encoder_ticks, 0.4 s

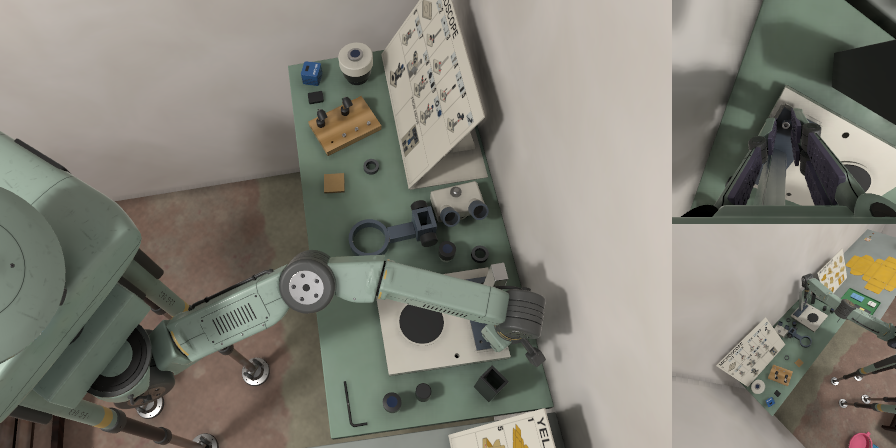R joints -59 107 119 47 62 84 39, 749 444 50, -6 8 -100, -37 -93 -5, 18. Torso joints 599. Base. Camera 735 72 1295, -30 30 -90, 84 54 -10
1377,3268,3406,2587,2759,2999,2496,18,599,0,0,2048

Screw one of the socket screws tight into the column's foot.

1377,3269,3407,2587,2757,2998,2467,7,599,0,0,2048
